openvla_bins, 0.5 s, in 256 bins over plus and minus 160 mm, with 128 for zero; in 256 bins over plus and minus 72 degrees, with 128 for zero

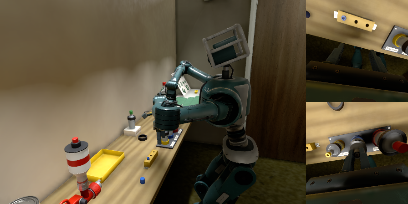R 103 93 1269, -9 94 32, 32 -27 91, 15. L 45 197 1024, 5 96 28, 32 -28 91, 67. Base. Camera 606, -5 -96 -28

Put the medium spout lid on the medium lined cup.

129 138 131 129 128 128 16 119 125 146 128 124 127 155 128 128 128
